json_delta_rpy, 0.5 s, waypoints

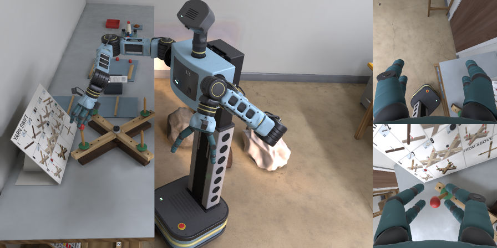R 586 -126 226, 54 4 -84, -65 -61 -45, 39, tips 19 -28 131, 19 28 131, -19 28 131, -19 -28 131. L 402 471 436, 42 24 -88, 73 -67 16, 112, tips 19 66 131, 19 -66 131, -19 -66 131, -19 66 131. Base. Camera 932 1110 1196, -48 -63 -61, -83 56 7

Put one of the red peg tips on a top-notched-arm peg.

{"right": {"position": {"x": 2.4, "y": 2.6, "z": -8.4}, "rotation": {"roll": -0.2, "pitch": -0.4, "yaw": -0.1}, "grip": 0.17, "thumb": {"thumb_x": 0.0, "thumb_y": 11.8, "thumb_z": 0.0}, "index": {"index_x": 0.0, "index_y": -9.6, "index_z": 0.0}, "middle": {"middle_x": 0.0, "middle_y": -9.6, "middle_z": 0.0}, "ring": {"ring_x": 0.0, "ring_y": 9.6, "ring_z": 0.0}}, "left": {"position": {"x": -0.3, "y": -0.2, "z": 0.2}, "rotation": {"roll": 0.1, "pitch": 0.0, "yaw": 0.0}}, "base": {"forward": -0.1, "left": 0.0, "turn_left": 0.0}}
